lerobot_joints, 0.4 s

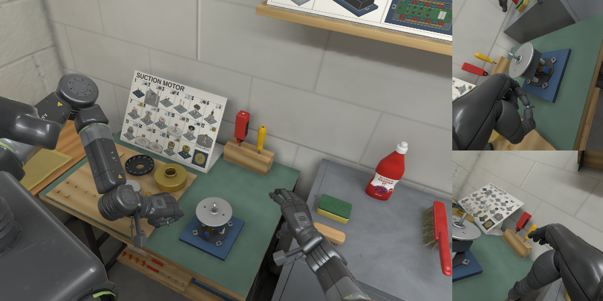R joints 96 53 -128 87 -136 -30 -134, 558 -184 152, 33 56 -76, 49 59 64, 96, tips 15 -12 123, 21 106 124, 4 106 125, -13 107 122, -28 104 102. L joints 98 24 -126 134 25 -79 99, 365 63 92, 20 17 -97, -89 44 -11, 0, tips 18 -36 106, 19 -55 108, 7 -45 64, -10 -41 57, -22 -41 52. Torso joints 317. Base. Camera -17 -388 868, 63 44 -64, 62 -79 7
{"right_j1.pos": 95.6, "right_j2.pos": 53.1, "right_j3.pos": -127.6, "right_j4.pos": 86.8, "right_j5.pos": -135.7, "right_j6.pos": -30.2, "right_j7.pos": -134.1, "right_grip.pos": 100, "right_thumb_x.pos": 14.9, "right_thumb_y.pos": -12.1, "right_thumb_z.pos": 123.1, "right_index_x.pos": 21.1, "right_index_y.pos": 105.7, "right_index_z.pos": 124.2, "right_middle_x.pos": 4.0, "right_middle_y.pos": 106.3, "right_middle_z.pos": 125.3, "right_ring_x.pos": -12.5, "right_ring_y.pos": 106.7, "right_ring_z.pos": 121.6, "right_little_x.pos": -28.1, "right_little_y.pos": 104.4, "right_little_z.pos": 102.2, "left_j1.pos": 98.2, "left_j2.pos": 23.8, "left_j3.pos": -126.1, "left_j4.pos": 133.6, "left_j5.pos": 25.3, "left_j6.pos": -78.5, "left_j7.pos": 99.0, "left_grip.pos": 0, "left_thumb_x.pos": 17.5, "left_thumb_y.pos": -36.1, "left_thumb_z.pos": 106.0, "left_index_x.pos": 18.7, "left_index_y.pos": -54.7, "left_index_z.pos": 108.0, "left_middle_x.pos": 6.7, "left_middle_y.pos": -44.7, "left_middle_z.pos": 64.1, "left_ring_x.pos": -10.2, "left_ring_y.pos": -41.4, "left_ring_z.pos": 57.3, "left_little_x.pos": -21.7, "left_little_y.pos": -41.3, "left_little_z.pos": 51.8, "t1.pos": 316.7, "forward.pos": 0.0, "left.pos": 0.0, "turn_left.pos": 0.0}

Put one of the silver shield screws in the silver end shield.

{"right_j1.pos": 96.5, "right_j2.pos": 53.3, "right_j3.pos": -127.8, "right_j4.pos": 87.4, "right_j5.pos": -135.9, "right_j6.pos": -29.8, "right_j7.pos": -133.7, "right_grip.pos": 100, "right_thumb_x.pos": 14.9, "right_thumb_y.pos": -12.0, "right_thumb_z.pos": 123.1, "right_index_x.pos": 21.1, "right_index_y.pos": 105.6, "right_index_z.pos": 124.3, "right_middle_x.pos": 3.9, "right_middle_y.pos": 106.3, "right_middle_z.pos": 125.3, "right_ring_x.pos": -12.6, "right_ring_y.pos": 106.7, "right_ring_z.pos": 121.6, "right_little_x.pos": -28.2, "right_little_y.pos": 104.3, "right_little_z.pos": 102.2, "left_j1.pos": 103.0, "left_j2.pos": 23.9, "left_j3.pos": -128.4, "left_j4.pos": 131.1, "left_j5.pos": 17.5, "left_j6.pos": -66.9, "left_j7.pos": 74.8, "left_grip.pos": 0, "left_thumb_x.pos": 17.8, "left_thumb_y.pos": -38.9, "left_thumb_z.pos": 104.7, "left_index_x.pos": 19.7, "left_index_y.pos": -50.7, "left_index_z.pos": 105.0, "left_middle_x.pos": 6.7, "left_middle_y.pos": -44.8, "left_middle_z.pos": 64.1, "left_ring_x.pos": -10.4, "left_ring_y.pos": -41.6, "left_ring_z.pos": 57.2, "left_little_x.pos": -21.2, "left_little_y.pos": -40.9, "left_little_z.pos": 51.9, "t1.pos": 313.0, "forward.pos": -0.1, "left.pos": -0.1, "turn_left.pos": 0.0}
